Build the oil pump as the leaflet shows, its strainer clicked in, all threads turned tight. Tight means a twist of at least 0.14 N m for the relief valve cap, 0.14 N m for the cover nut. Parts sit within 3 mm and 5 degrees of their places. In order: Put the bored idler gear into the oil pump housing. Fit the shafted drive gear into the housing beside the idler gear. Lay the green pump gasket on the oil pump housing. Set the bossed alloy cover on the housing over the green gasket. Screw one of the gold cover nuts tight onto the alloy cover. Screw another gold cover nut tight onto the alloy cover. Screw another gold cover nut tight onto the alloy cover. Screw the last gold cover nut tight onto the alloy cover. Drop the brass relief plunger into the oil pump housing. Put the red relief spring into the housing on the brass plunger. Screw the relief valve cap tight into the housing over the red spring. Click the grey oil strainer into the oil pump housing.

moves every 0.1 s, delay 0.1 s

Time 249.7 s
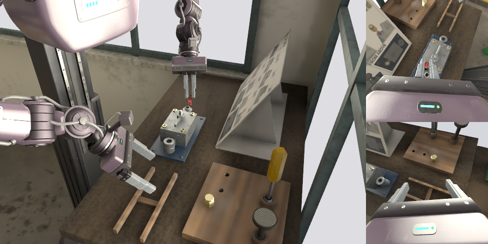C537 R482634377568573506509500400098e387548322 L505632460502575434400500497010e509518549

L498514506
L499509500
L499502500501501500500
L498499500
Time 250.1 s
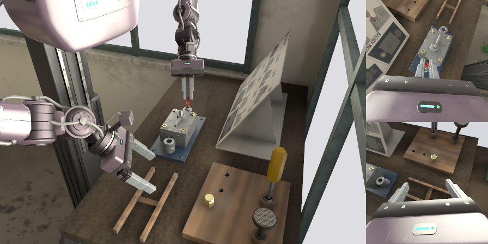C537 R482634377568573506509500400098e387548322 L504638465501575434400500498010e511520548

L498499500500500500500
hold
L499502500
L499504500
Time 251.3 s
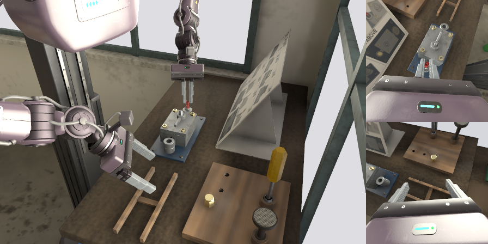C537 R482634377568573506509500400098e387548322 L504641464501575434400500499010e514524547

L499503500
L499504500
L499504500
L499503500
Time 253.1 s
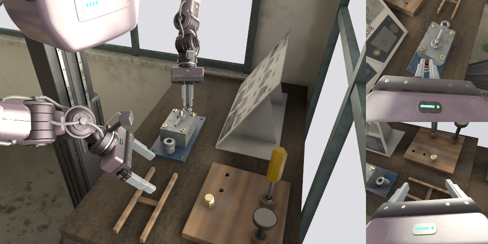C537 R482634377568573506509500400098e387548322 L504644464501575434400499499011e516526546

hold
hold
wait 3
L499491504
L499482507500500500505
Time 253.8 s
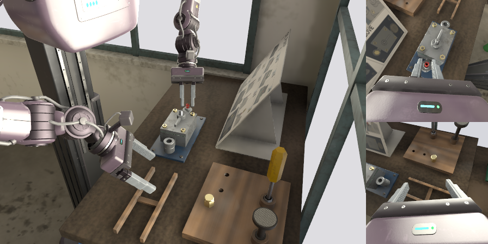C537 R482634377568573506509500400098e387548322 L504644464500575434400499499023e516526546

L499475502499499500500
L500471493498497500517
L502477473497495499500
L504486454495493499500
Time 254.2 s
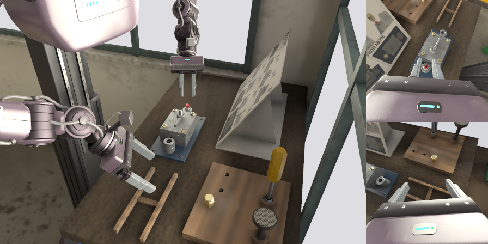C537 R482634377568573506509500400098e387548322 L504633463503574433400500495033e509517549

L505491446494492500500
L506493446495492499500
L505493447495492499500
L504494448495492499500
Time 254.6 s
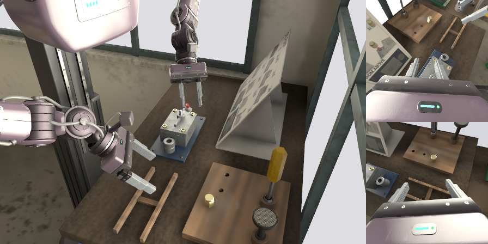C537 R482634377568573506509500400098e387548322 L507629439512569428401500484040e518530544

L504497447495492498500e528544464
L504499447495492498500e526544457
L505501447495492498500
L505503447495492498500
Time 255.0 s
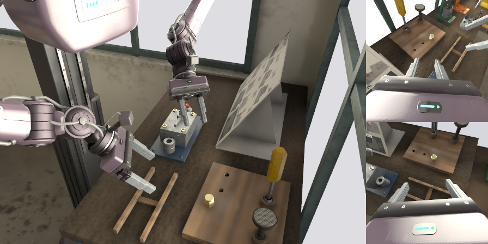C537 R482634377568573506509500400098e387548322 L510628415522563425404500472040e530549528

L504507449495492498500
L504511450495493498500
L504516452496493498500
L504520454496493498500
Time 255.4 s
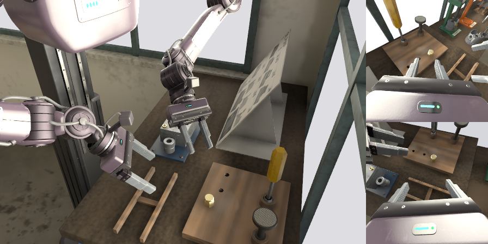C537 R482634377568573506509500400098e387548322 L513632392533556424408500460040e533567507

L504522459496494498500
L504522466497495499500
L504518478498497499500
L503514490
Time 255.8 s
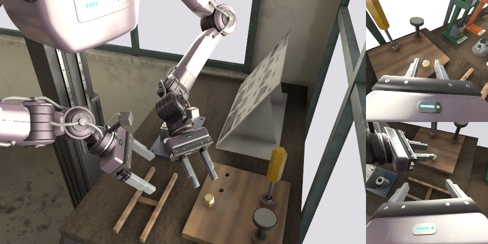C537 R482634377568573506509500400098e386548322 L515642374541552425412500452040e528580489

L502507498
L501501501
hold
hold
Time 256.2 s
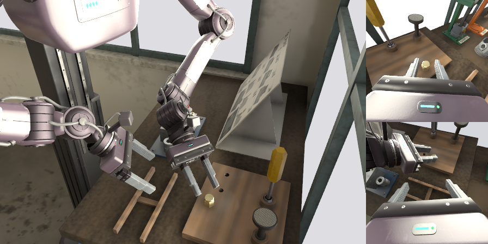C537 R482634377568573506509500400098e386548323 L516645372541551425412500452040e526581486

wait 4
L500499502
hold
hold
hold
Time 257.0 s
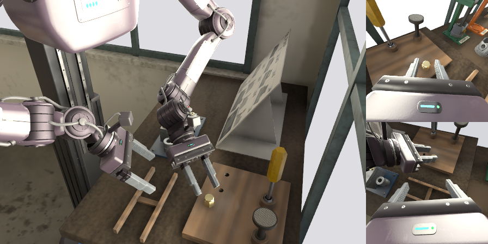C537 R482634377568573506509500400098e386548323 L516645372541551425412500452040e526581486

L501504499500499500500
L502508496
L503509495500499500500
L503509496
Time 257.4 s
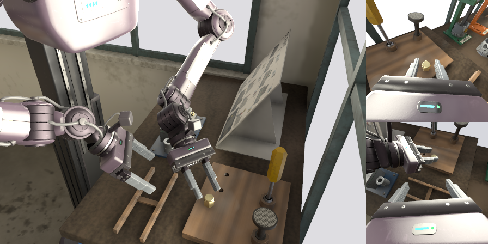C537 R482634377568573506509500400098e386548322 L517648371542551425413500451040e525583484

L502508497
L502506498
L501503499
hold
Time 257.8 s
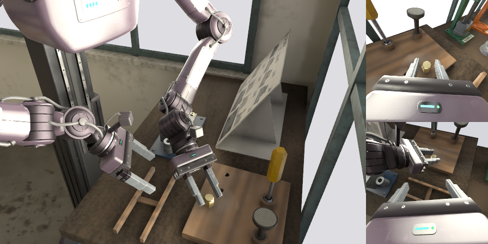C537 R482634377568573506509500400098e386548322 L518651369542551425413500451040e524583482

hold
L499499501500500500494
hold
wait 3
L500500501500500500494
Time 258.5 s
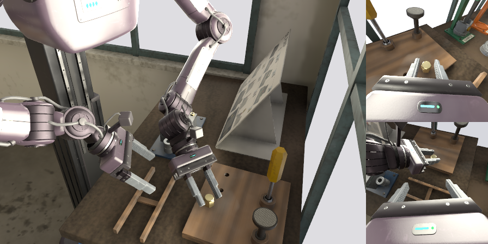C537 R482634377568573506509500400098e386548323 L518651369542552426413500451034e524584482

hold
L500499502499500500494
hold
L499499501500500500494
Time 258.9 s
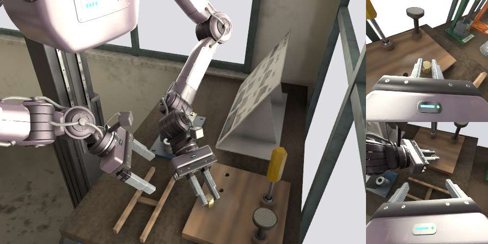C537 R482634377568573506509500400098e386548323 L518651369542551425413500451024e524584482

L499499501
L500499501500500500494
hold
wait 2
L500491501
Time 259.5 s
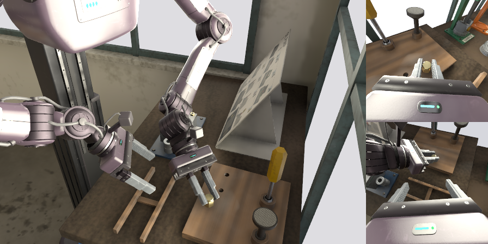C537 R482634377568573506509500400098e386548323 L518651369542552425413500451023e524584482

L499482502
L498475508500499500500
L497471517
L494473530499498500500e510489518
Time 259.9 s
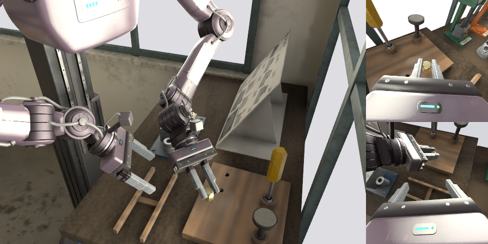C537 R482634377568573506509500400098e386548323 L517644370542552426413500450023e526582485

L491478542499497500500
L490482548500496500500
L489483550500496500500
L489485550500496499500
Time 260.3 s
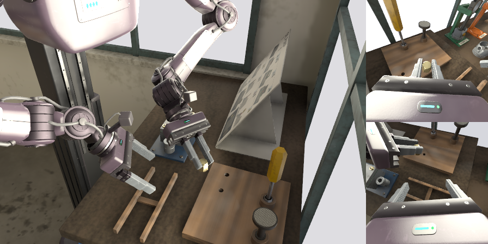C537 R482634377568573506509500400098e386548322 L514634387545552427415500447023e529577495

L491488550500496499500
L492491551500496499500e485497538
L492494552500495500500e477496547
L492496553499495500500e474492549
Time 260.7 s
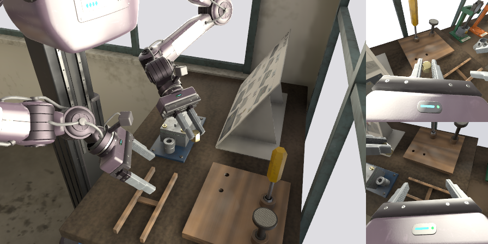C537 R482634377568573506509500400098e386548322 L510628409549552430418500443023e525575509

L492498553499495499500e475487547
L493500552500495499500e477481542
L495501552500495500500e480475538
L496504552500495500500e483474533
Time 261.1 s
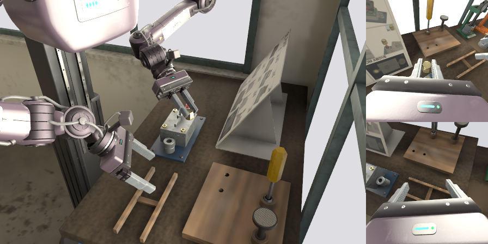C537 R482634377568573506509500400098e387548322 L506627435555552434423500436023e512566534

L497506551500495499500e485475527
L499507549500494499500e487477521
L501510546500494500500e489481516
L501516532500496500500e490491510
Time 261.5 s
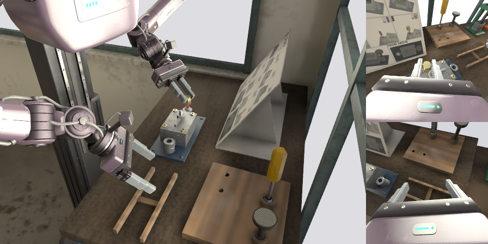C537 R482634377568573506509500400098e387548322 L505630455560551438428500431023e507558543

L500520517500498500500e490502504
L500519507e492507500
L499515502500499500500
L499508500
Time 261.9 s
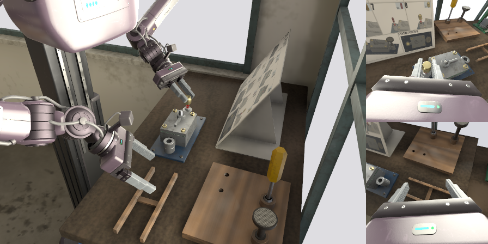C537 R482634377568573506509500400098e387548322 L506637464562551441431500428023e503557545

L499502500
hold
hold
hold
L499501500
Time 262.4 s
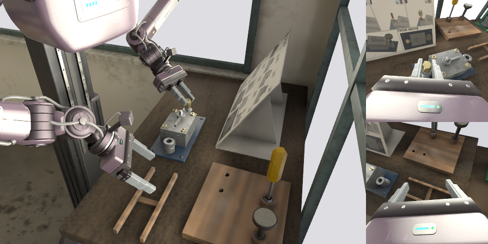C537 R482634377568573506509500400098e387548322 L506640464562551441431500427023e502558545

L500503500
L500504501
L499503501
hold
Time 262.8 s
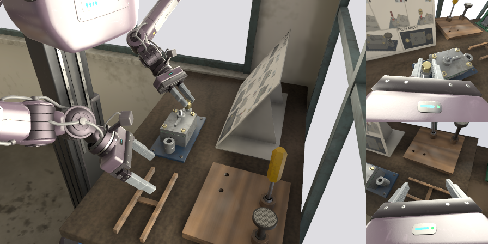C537 R482634377568573506509500400098e387548322 L506641464562551441431500427023e502559545

L499500501
hold
hold
L499500501500500500512
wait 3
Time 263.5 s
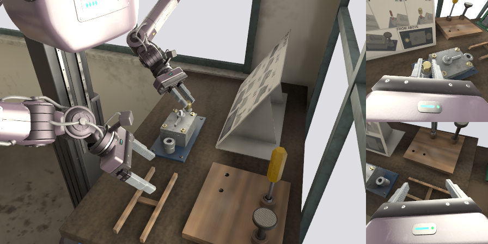C537 R482634377568573506509500400098e387548322 L506641464562551441431500427035e502559545

hold
hold
L499499500504500504500
L498499501510500511500
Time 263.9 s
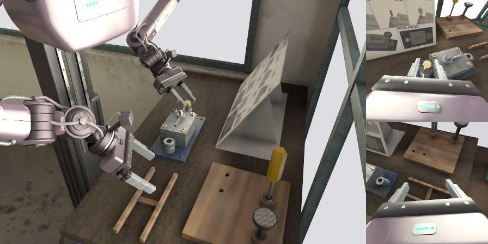C537 R482634377568573506509500400098e387548322 L506642464562552442431500427035e502559545

L498500502514500515500
L498501502516500516500
L497501502516500517500
L496501502515500517500
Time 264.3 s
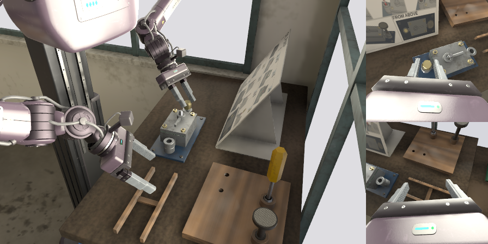C537 R482634377568573506509500400098e387548322 L505642465547576456432500427035e509550545

L496501502514500515500
L497500502511499512500
L498500501509498511500
L498501501509496510500
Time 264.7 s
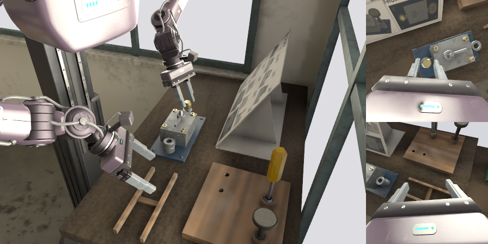C537 R482634377568573506509500400098e387548322 L504642465529591472433499426035e516540544

L499501502507491509500
L498501502505486508500
L497501502505484508500
L497501501505484508500
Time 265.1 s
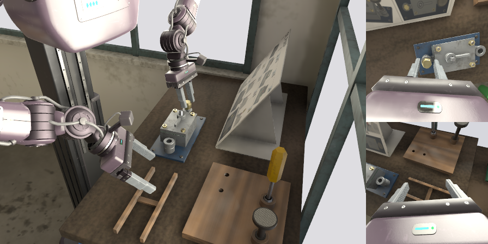C537 R482634377568573506509500400098e387548322 L504643465520597485445499416035e519537543

L498501502505483508500
L498501502504478510500
L498502502504472512500
L497502503504467513500
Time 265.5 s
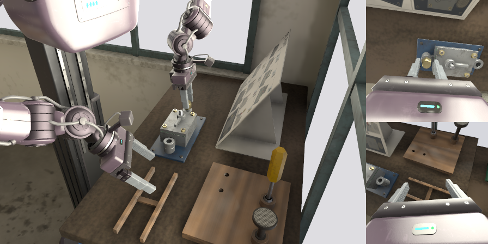C537 R482634377568573506509500400098e387548322 L505643465510599496473499404035e520548539

L496501502502461509500
L497500501500457504500
L497500501500455501500
L498500501500455500500
